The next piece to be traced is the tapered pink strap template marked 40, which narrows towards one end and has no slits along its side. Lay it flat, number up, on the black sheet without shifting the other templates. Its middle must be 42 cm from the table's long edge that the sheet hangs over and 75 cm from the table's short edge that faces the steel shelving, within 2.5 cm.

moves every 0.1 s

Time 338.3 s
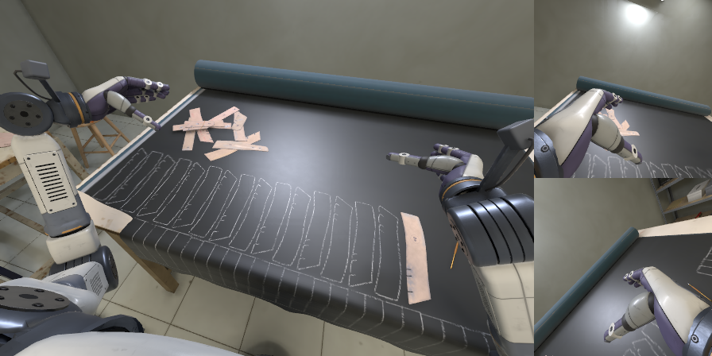C546 R577569335470534589595510529096t515488623i521606624m504606625r487607622l472604602e606615250 L440562369584551520505530405096t515512623i521394624m504394625r487393622l472396602e409616293 E517546

hold
E490499
E464496
E432493
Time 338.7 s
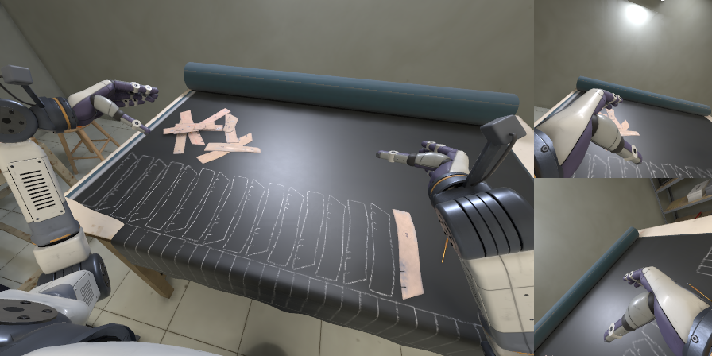C546 R569569340464534587593510535096t515488623i521606624m504606625r487607622l472604602e605615257 L430562364582551526512530405096t515512623i521394624m504394625r487393622l472396602e405616286 E513546

E405490
E397490
E411491
E441494
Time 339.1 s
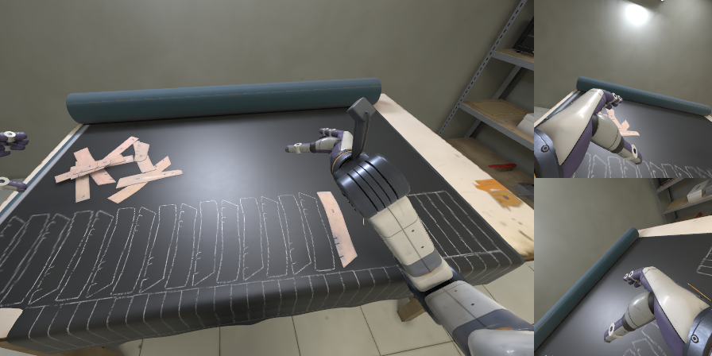C544 R526570356435534568574510566096t515488623i521606624m504606625r487607622l472604602e589616292 L388563329568551554545530416096t515512623i521394624m504394625r487393622l472396602e392616247 E493544

hold
hold
hold
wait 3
B500499500
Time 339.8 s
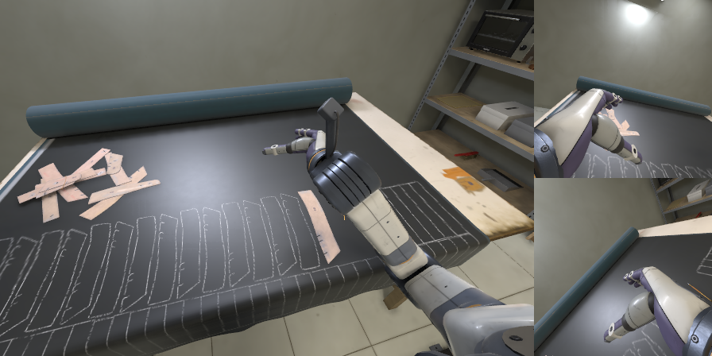C543 R512570358428534561567510574096t515488623i521606624m504606625r487607622l472604602e582616300 L378563316561551560553530421096t515512623i521394624m504394625r487393622l472396602e391617236 E486543

B500490500
B500475500
B500459500
B501451500
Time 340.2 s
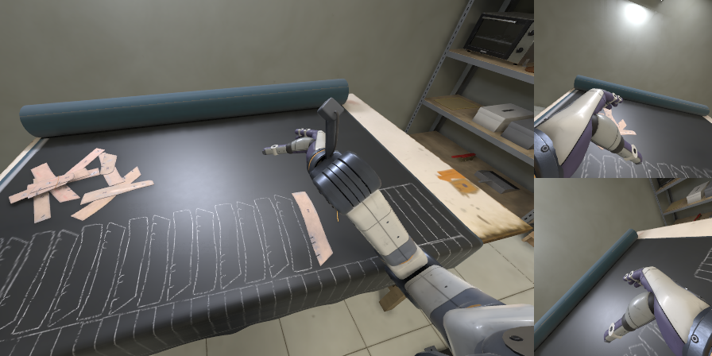C543 R513570358429534561567509573096t515488623i521606624m504606625r487607622l472604602e583616301 L378564316562550560553530421096t515512623i521394624m504394625r487393622l472396602e392617236 E486543

B501449500
B500456501
B500471501
hold
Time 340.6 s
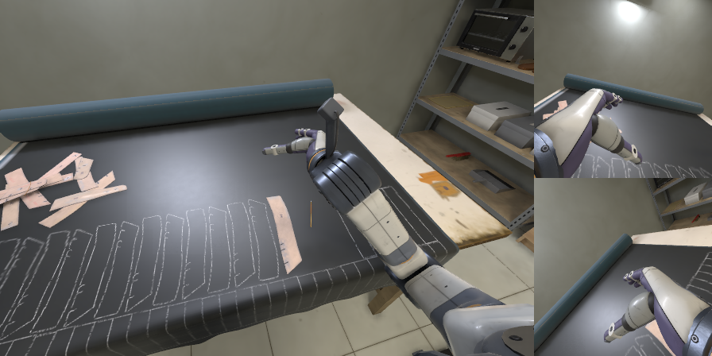C543 R512571358428534561567510574096t515488623i521606624m504606625r487607622l472604602e581616300 L378563316561551560553530421096t515512623i521394624m504394625r487393622l472396602e390617235 E486543

hold
hold
hold
hold
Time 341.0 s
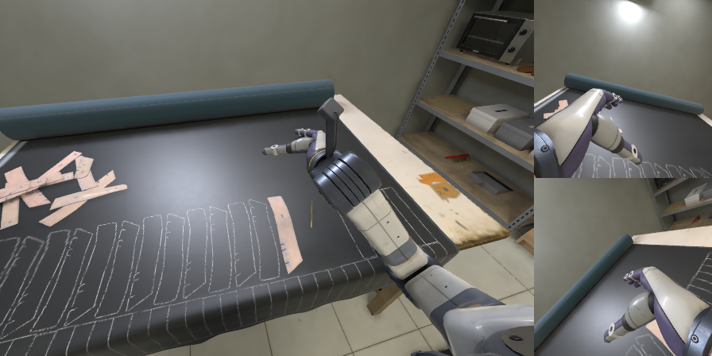C543 R513570358428534561567509574096t515488623i521606624m504606625r487607622l472604602e583616300 L378563316562550561553530421096t515512623i521394624m504394625r487393622l472396602e392617236 E486543

hold
hold
hold
hold
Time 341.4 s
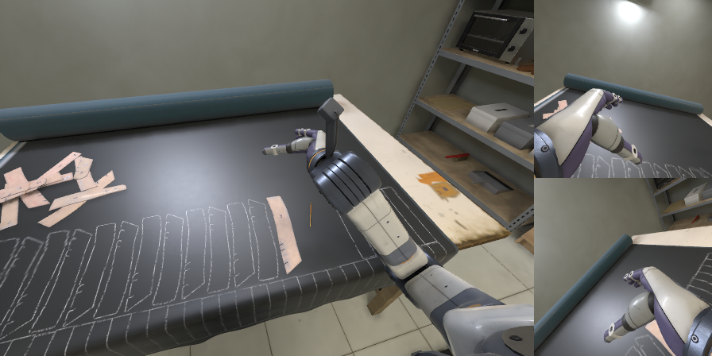C543 R512570358428534561567509574096t515488623i521606624m504606625r487607622l472604602e582616300 L378563316561551560553530421096t515512623i521394624m504394625r487393622l472396602e391617236 E486543

hold
hold
Lm500502500
Li498500500m500519499r500511501l500502501
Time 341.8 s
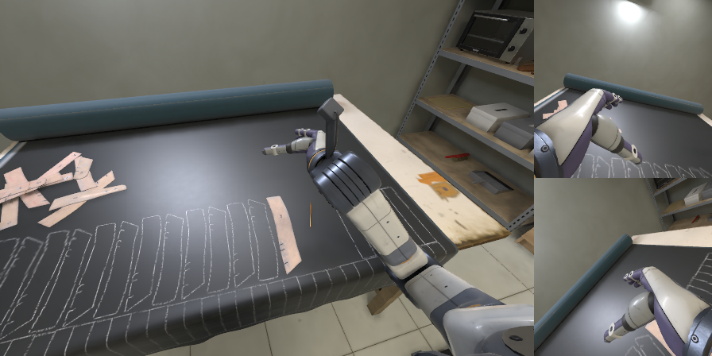C543 R512570358428534561567510574096t515488623i521606624m504606625r487607622l472604602e582616300 L378563316561551560553530421096t515512623i521394624m504394625r487393622l472396602e391617236 E486543

Li496500500m500544485r500542494l502524507
Li495500500m502555462r502563467l506554496
Lm502540456r503550448l507561468
Li498500500r502523457l505538455
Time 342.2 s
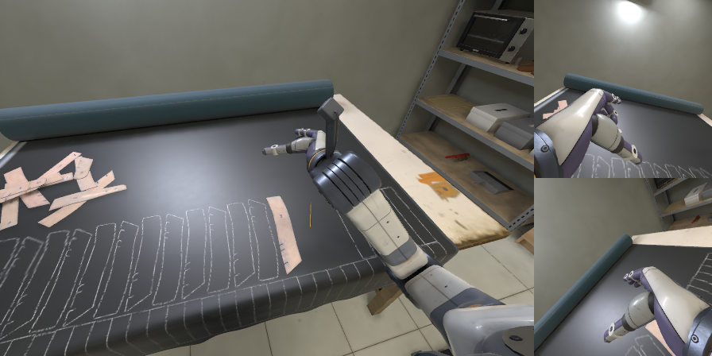C543 R512570358428534561567510574096t515488623i521606624m504606625r487607622l472604602e582616300 L378563316561551560553530421073t515512623i516395624m505452591r489457590l477451597e391617236 E486543

Ll501511465
Lm500501494l500500486
Lt500499500i500501500m500500495r500499495l500499494
L498504505499500502500t500488501i500511501
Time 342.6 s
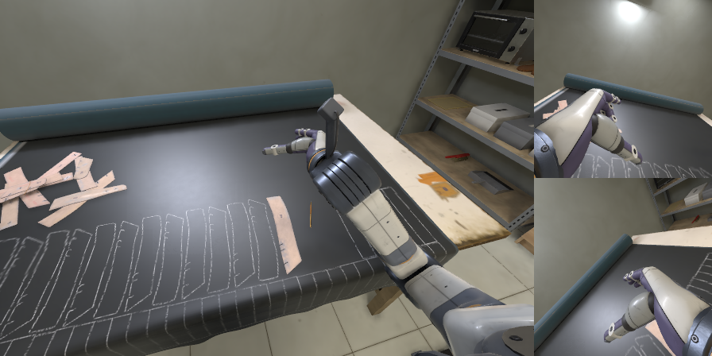C543 R512570358428534561567510574096t515488623i521606624m504606625r487607622l472604602e582616300 L378563316561551560553530421072t515512623i515395624m506457577r490461570l478462563e391617236 E486543

L495511512497499506500t500486501i500512501
L491520521494499510500t500487499i500515495
L488526527493499513500t500489493i500514488
L486530532492499515500t500487485i500512484
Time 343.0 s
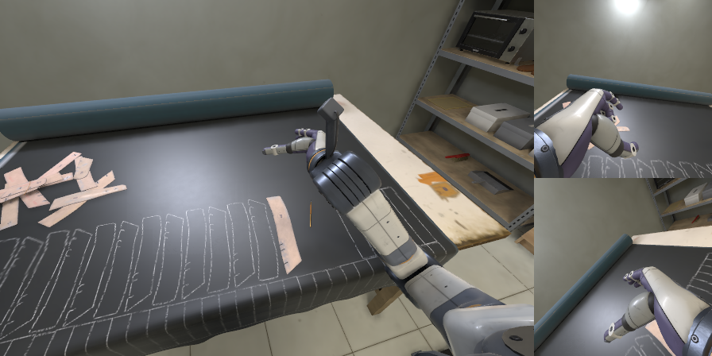C543 R512570358428534561567510574096t515488623i521606624m504606625r487607622l472604602e582616300 L374570324554561557550531419044t515495622i516415620m506456574r490460566l478461560e389615236 E486543

L485533535491498517500t501487491i500505498l501500499
L485534537490498518500t500485496i501512498m500500498r500500498l501499498
L485535537491498518500t500499494i500501495m501500500r501500500l501500500
L485535537491498518500t500494496i501507495m500500499r500500499l500500499
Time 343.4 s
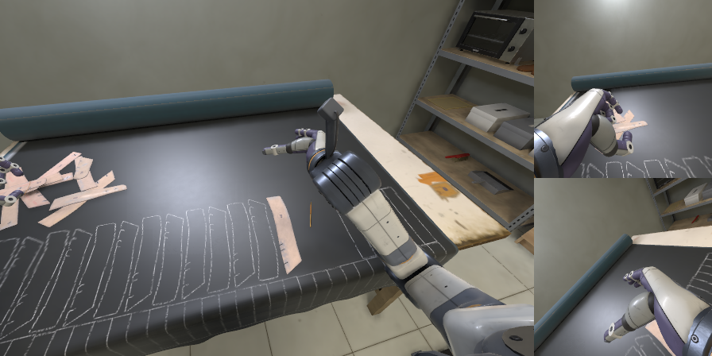C543 R512570358428534561567510574096t515488623i521606624m504606625r487607622l472604602e582616300 L369583336539577550545531416023t516479613i516426613m506456573r490460565l479461559e385611239 E486543

L484535537491497517500t501486494i502513495m500500497r500500497l500500498
L484534537491497517500t500504498i500496499m500500501r500500501l500500501
L485535538491498518500
L487534536491498518500r500500502l500500502
